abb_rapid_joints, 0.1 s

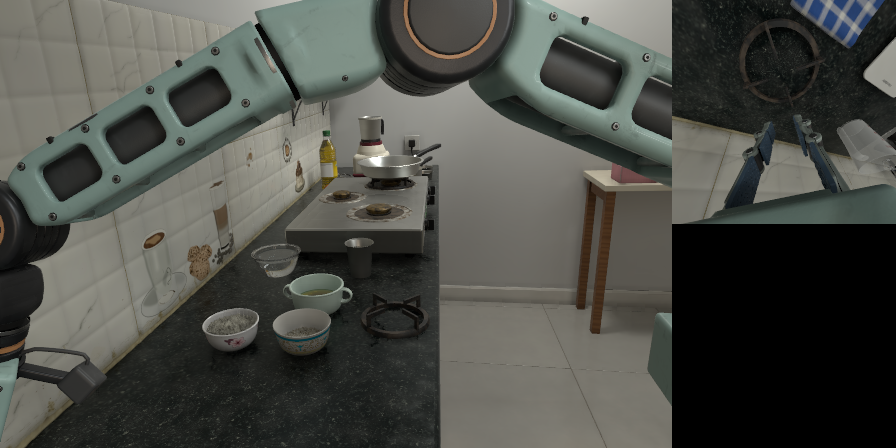R joints -10 58 10 59 5 43 -31, 742 248 157, 30 28 -91, -68 74 0, 35. Torso joints 444. Base. Camera 339 444 501, 22 -93 -29, -98 -21 -6
MoveAbsJ [-10.4,57.6,9.8,58.5,4.5,43.2,-31.1], vmax, fine, tool0;
g_MoveTo 35.2;
Set_torso [443.7];
Set_base [0.0,0.0,0.0];

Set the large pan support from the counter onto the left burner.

MoveAbsJ [-11.3,61.7,10.3,57.8,4.2,40.1,-31.9], vmax, fine, tool0;
Set_base [0.0,-0.1,0.0];
